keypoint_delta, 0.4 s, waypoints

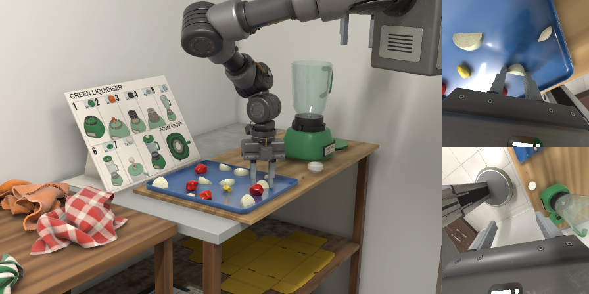R 370 129 1558, 0 100 0, -64 0 76, 82. L 117 504 1469, 1 100 0, 99 0 14, 36. Camera 534, 0 26 96, 100 -1 0

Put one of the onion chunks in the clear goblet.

R500500500500500500501500500 L501486500489500499510500501
